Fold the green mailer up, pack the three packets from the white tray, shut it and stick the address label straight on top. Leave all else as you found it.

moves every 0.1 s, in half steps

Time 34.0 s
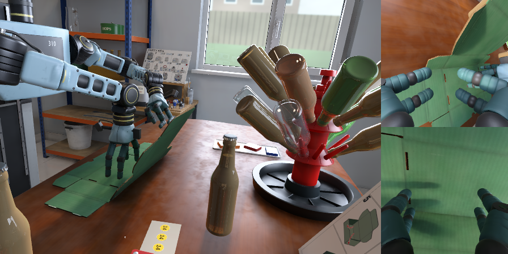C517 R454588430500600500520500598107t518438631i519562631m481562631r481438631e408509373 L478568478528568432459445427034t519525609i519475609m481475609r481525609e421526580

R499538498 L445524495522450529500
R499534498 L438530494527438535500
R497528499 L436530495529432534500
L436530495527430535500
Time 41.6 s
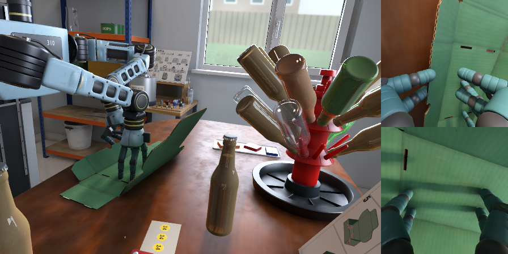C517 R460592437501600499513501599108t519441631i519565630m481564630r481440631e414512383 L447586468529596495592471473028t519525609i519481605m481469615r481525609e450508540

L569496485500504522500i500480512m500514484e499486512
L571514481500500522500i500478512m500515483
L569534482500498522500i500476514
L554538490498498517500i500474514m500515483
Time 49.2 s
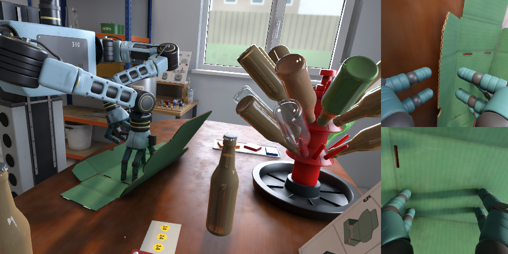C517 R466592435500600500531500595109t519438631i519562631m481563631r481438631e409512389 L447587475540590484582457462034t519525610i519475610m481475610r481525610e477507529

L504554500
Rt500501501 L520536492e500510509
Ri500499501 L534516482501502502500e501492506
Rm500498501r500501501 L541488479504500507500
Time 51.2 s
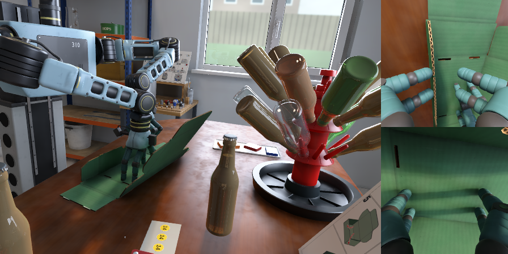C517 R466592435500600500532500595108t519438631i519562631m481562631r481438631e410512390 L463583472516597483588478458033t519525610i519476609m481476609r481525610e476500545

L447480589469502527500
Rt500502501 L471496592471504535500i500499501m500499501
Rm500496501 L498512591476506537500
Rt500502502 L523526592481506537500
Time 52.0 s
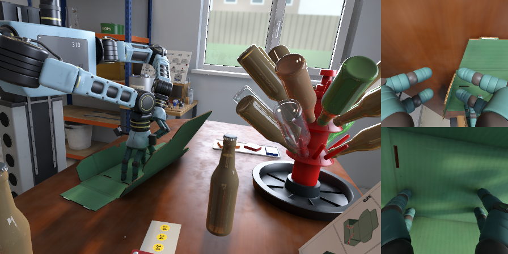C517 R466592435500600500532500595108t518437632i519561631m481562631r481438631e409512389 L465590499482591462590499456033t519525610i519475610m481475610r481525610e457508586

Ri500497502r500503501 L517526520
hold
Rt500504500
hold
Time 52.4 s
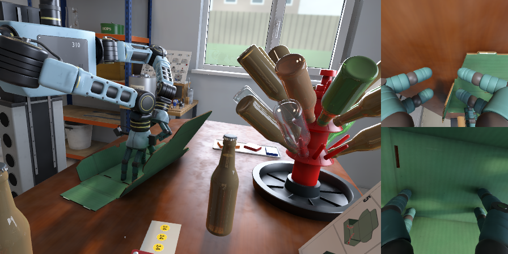C517 R466592435500600500532500595108t518438631i519562631m481562631r481438631e409512389 L467592501481591462590500455033t519525610i519475610m481475610r481525610e456508586

hold
hold
Ri500496501
L498500496
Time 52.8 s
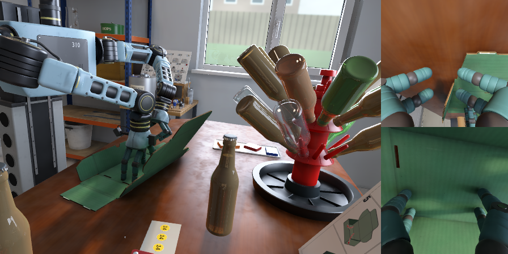C517 R466592435500600500532500595108t518439631i519562631m481562631r481438631e409512389 L467592501481591462590500455033t519525610i519475610m481475610r481525610e456508586

hold
hold
hold
Rm500496501 L499500476500502500500
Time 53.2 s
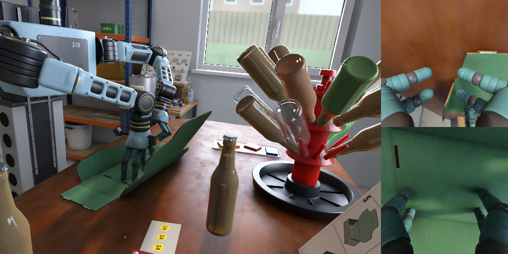C517 R466592435501600500532500595108t518438631i519562631m481562631r481438631e409512389 L467592500481591462590500455033t519525610i519475610m481475610r481525610e456508586

Rt500503502 L498500456
L489500440
L484498439
L498492449
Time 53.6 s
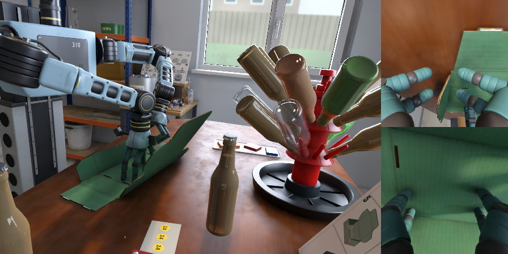C517 R466592435500600500532500595108t518438631i519562631m481562631r481438631e409512389 L465592492481591463589500455033t519525610i519475610m481475610r481525610e462508580

Rt500503501 L518484461
Ri500496501 L535480468
L542478467
L540482459
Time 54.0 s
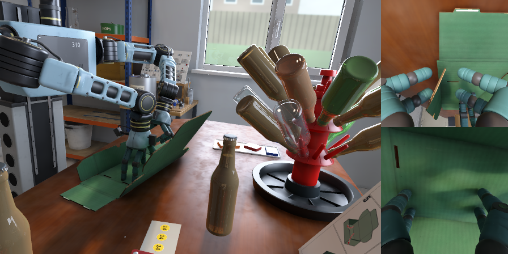C517 R466592435500600500532500595108t518438631i519562631m481562631r481438631e409512389 L471589486481591462589500455033t519525610i519475610m481474610r481525610e466507575

L534490453
L524498447m500501499
L516504444500500500500
L508510442503502505500m500501499
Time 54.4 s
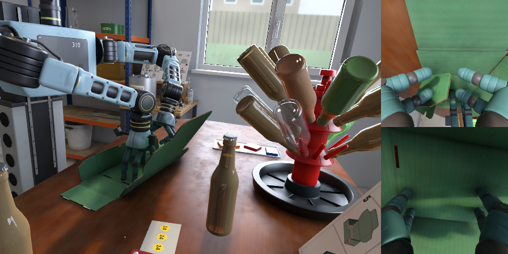C517 R466592435500600500532500595108t518438631i519562631m481562631r481438631e409512389 L475589478480591463589500454033t519525610i519475610m481475610r481525610e470507568

L500516444506506511500
L488518446510510520500
L476518449513514525500
L464514456515514528500
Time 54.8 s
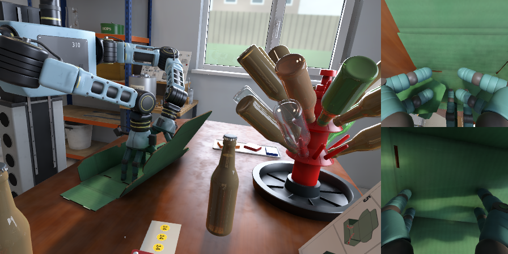C517 R466592435500600500532500595108t518438631i519562631m481562631r481438631e409512389 L473592470468590469585513449033t519525610i519475610m481475609r481525610e474510556

L458512463515514528500
L467508475510510520500
Rt500504501i500496502 L484502490505504509500e504500478
Rt500504500 L518486518493494486500m500500501
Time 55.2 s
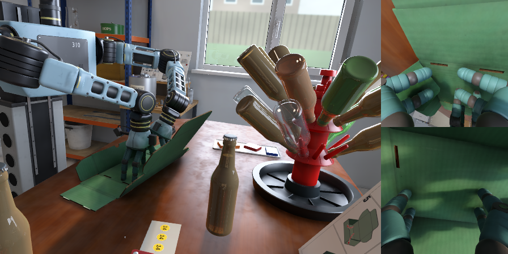C517 R466592435500600500532500595108t518438631i519562631m481562631r481438631e410512389 L468593467458588476581524446033t519525610i519475610m481475609r481525610e476512547

L547470543483484468500
Rm500496502 L567452560482480465500
L576438564484480474500
Rt501502501 L581440568495482494500
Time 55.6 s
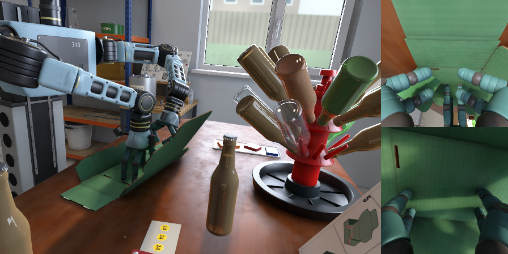C517 R466592435501600500532500595107t518439631i519562631m481562631r481438631e409512389 L479585476476590464589505454033t519525610i519475610m481475610r481525610e473507561

L586452570502484512500
Ri500495501 L591476567508488523500
L596500554506494524500
Rm500496501 L595530527504502516500
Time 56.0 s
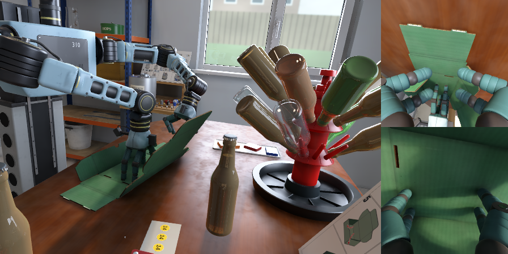C517 R466592435501600500532500595107t519439631i519562631m481562632r481438631e409512389 L494581486469588465590516460033t519525610i519475610m481475610r481525610e471507566

L594554499502510508500
L586566483502514499500
Rt500502502 L574566473501514497500
Rm500496501 L540546464500510496500
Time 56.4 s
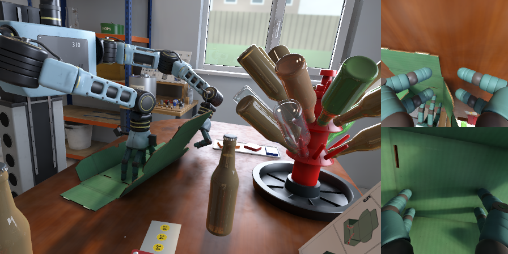C517 R466592435500600500532500595107t519438631i519561631m481561631r481438631e409512389 L507591484465588467587518453033t519525610i519475610m481475610r481525610e475513553

L507526453
L481510447
L472502447
L479500459
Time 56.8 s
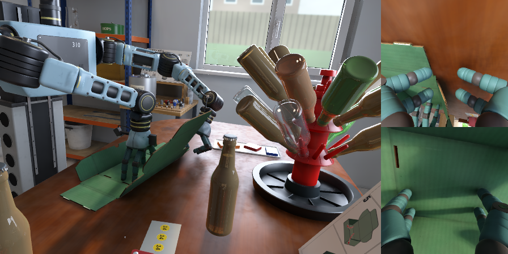C517 R466592435500600500532500595107t519438632i519561631m481561631r481438631e410512389 L506593477465588468586517452033t519525610i519475610m481475610r481525610e476515546

Rr500503501
Rt500502500i500497502
hold
Rm500497501
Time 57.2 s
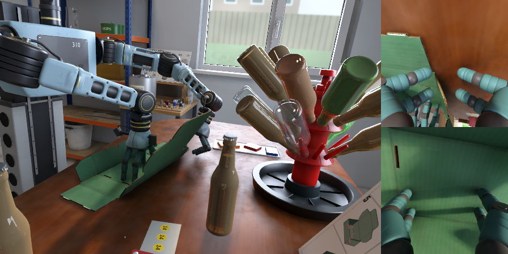C517 R466592435500600500532500595107t519439631i519562631m481561631r481438631e409512389 L505593475465588468586516452033t519525610i519475610m481475610r481525610e476515545

Rt500502500r500503501
Ri500496501 L493498490e503496492
L484498474e504494482
L474492471500498500500
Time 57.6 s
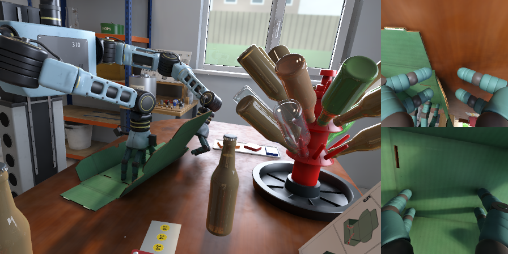C517 R466592435500600500532500595107t519439631i519562631m481562631r481438631e409512389 L503593473465588468586516452033t519525610i519475610m481475610r481525610e476515544

L463482485501496502500
L457474504501490502500
L450470512502484504500
L446472510502476504500
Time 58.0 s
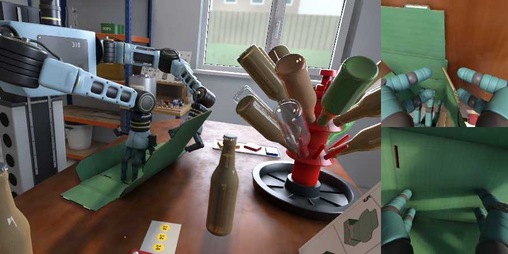C517 R466592435500600500532500595107t519439631i519562631m481562631r481438631e409512389 L497589473467588466589517458033t519525610i519475610m481475610r481525610e476511549

L440478502503470505500
Rt500501501 L437484492504468503500
Ri500496501r500504501 L436490481503468501500
L440500475503470496500r500499499
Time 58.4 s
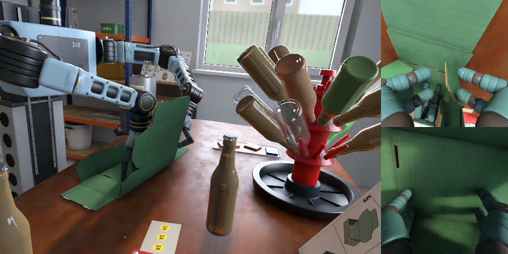C517 R466592435500600500532500595107t519438631i519561631m481562631r481438631e409512389 L487587472473588462595518475033t519525610i519475610m481475610r481526610e474507556

L443510469500474491500
L448518461502476483500
L455522456503472476500
L464520449504474478500
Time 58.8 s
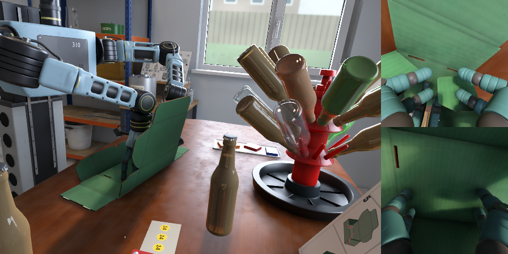C517 R466592435500600500532500595107t519438631i519561631m481561631r481438631e409512389 L480590466488591461599509490033t519525610i519475610m481475610r481525609e475504555

L477520442502480483500e512496442
Ri500497501 L487516448
L496510466
L500492487
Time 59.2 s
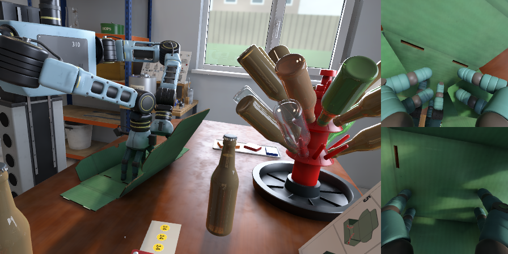C517 R466592435500600500532500595107t519438631i519562631m481562631r481438631e409512389 L478592459495592461600504496033t519525610i519475610m481475610r481525609e476503547

L501468502r500500501
L501446511i500499500
L501434515
L506438524502486508500
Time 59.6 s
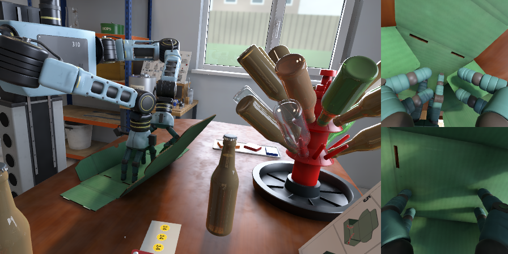C517 R466592435500600500532500595107t519438631i519562631m481562631r481438631e409512389 L478584461496592460600504497034t519525610i519475610m481475610r481525610e476501550

L516450539500462522500
L524462555501440536500
Ri500497502 L529470564500426543500
L530472566500422547500
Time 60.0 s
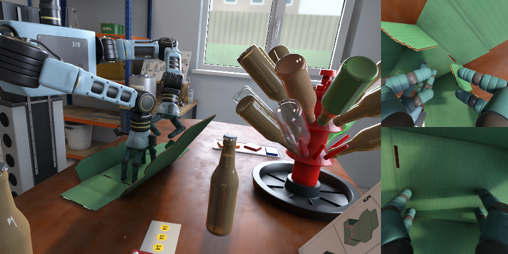C517 R466592435500600500532500595107t519438631i519562631m481562631r481438631e409512389 L482577469492590458593522528034t519525610i519475610m481475610r481525610e473499560

L530474566500422547500
L532474567503420548500e468500564
L531474568503420548500e466500560
L532482571503420548500e463502560
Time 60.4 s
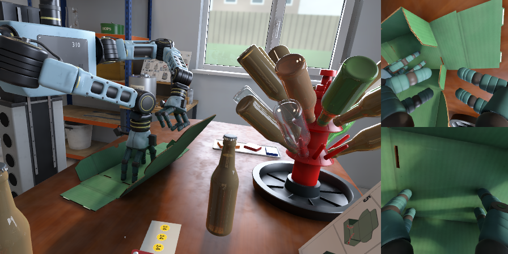C517 R466592435500600500532500595107t519438631i519562632m481562631r481439631e409512389 L487573480487588454563543565034t519525610i519475610m481475610r481525610e468500571

Rm500497501r500503502 L534498575500422547500
Ri500496501 L533526573501432540500
L531562565501452529500
Ri500497500r500503501 L525584552501472515500
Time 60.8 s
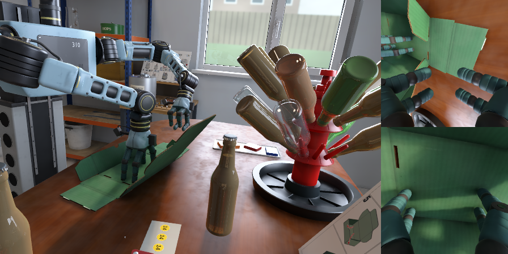C517 R466592435500600500532500595107t519438631i519561631m481561631r481438632e409512389 L492577492486585449526553581034t519525610i519475610m481475610r481525610e462503580

L519590542501488506500
L514572527
L507544514
hold
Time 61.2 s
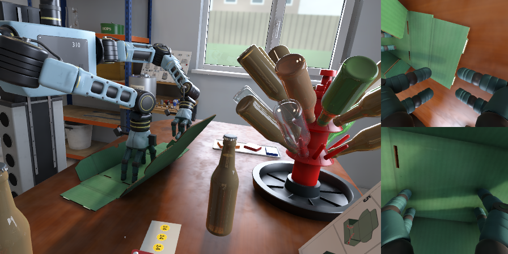C517 R466592435500600500532500595107t519438631i519562631m481562631r481438631e409512389 L495588496486585449522553582034t519525610i519475610m481475610r481525610e462506579

hold
hold
hold
R495520498m500498501 L497522495
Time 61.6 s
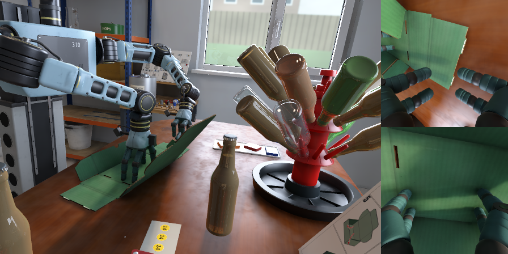C517 R466592435500600500532500595107t519438631i519562631m481562631r481438631e409512389 L495589497486585449522553582034t519525610i519475610m481475610r481525610e463507579

R495522498i500497502 L495542491
L495542491
L495526491
R495524498r500503500 L494510489
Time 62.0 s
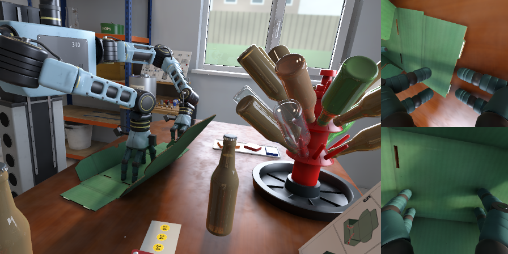C517 R466592435500600500532500595107t519438631i519562631m481562631r481438631e409512389 L494594495486585449522553582033t519524609i519475610m481475610r481524609e464508577

L491504482
L488502477r500501500
Ri500497501 L487502475
L490502480
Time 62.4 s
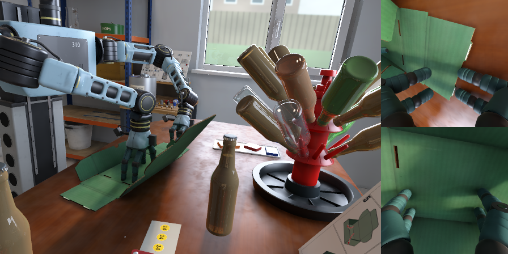C517 R466592435500600500532500595108t518438631i519561631m481561631r481438631e409512389 L493594493487585449523552582034t519525609i519475610m481475610r481525609e465508576

L492502484499500503500
Rt501503501 L492502484501500506500
Rr500504502 L492502484502498512500
L493502483504498516500
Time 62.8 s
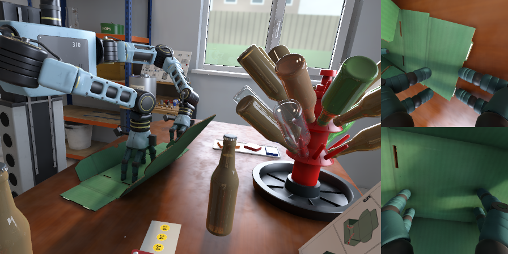C517 R466592435500600501532499595108t519437631i519561632m481561631r481438631e409512389 L493594493483585451522552583035t519526610i519475610m481475610r481525609e466508575

Ri500499500 L494500485505498518500
Rt500504501 L494498485505498518500
Rm500499500r500505502 L494498485506498520500t500497499i500503499m500503499r500497499
Rm500499500 L496496484510498528500t500495498i500505498m500505498r500495498
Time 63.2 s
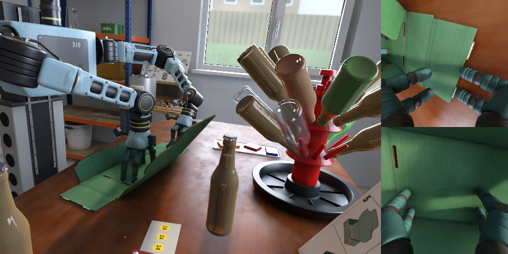C517 R466592435501600500531499595107t519437631i519561631m481561631r481437631e409512389 L493594493474585454517551585036t519528612i519476609m481476609r481524609e468508571

Rt500505502m500501500 L496494484513498538500
Ri500500501 L498490483517498545500t500495497
L495488482517502545500m500501499r500499500
Rr500506502 L491492482515518533500
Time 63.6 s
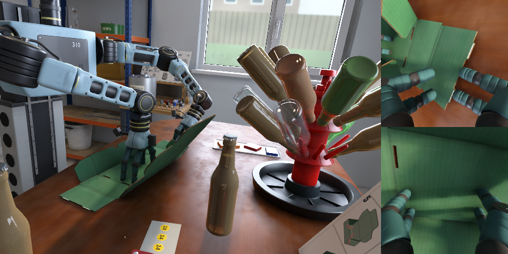C517 R466592435500600500531500595107t519438631i519561631m481561631r481438631e409512389 L493592492454581463507545589031t519526611i519479608m481480608r481520607e472510562

L486494482511538517500e523506427
Rt500505502 L483498484507552505500e519502429
Rt500505501i500501500 L482500487504558500500t500498499i500499500m500499500e518498430
L482500487504562498500t500499500i500498501m500498501r500501500e512500435
